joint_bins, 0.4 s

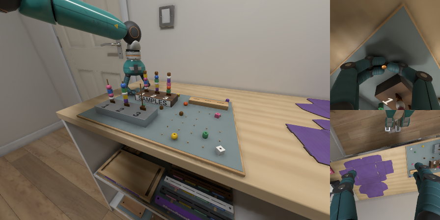R joints 134 73 -66 108 128 -110 -16, 370 -172 387, 0 0 -100, 0 100 0, 126, tips 0 -75 146, 12 74 147, -12 74 147. L joints 71 80 -60 86 -91 79 -10, 506 429 8, -3 1 -100, 83 -55 -3, 3, tips 0 12 129, 12 -8 131, -12 -8 131. Torso joints 430. Base. Head 34 29. Camera 178 51 191, 73 49 -48, 56 -83 0

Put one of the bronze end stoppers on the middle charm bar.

128 128 128 128 128 128 128 255 128 128 128 128 128 128 128 128 128 129 129 129 129 129 130 128 6 128 128 128 128 128 128 128 128 128 128 128 128 128 128 128
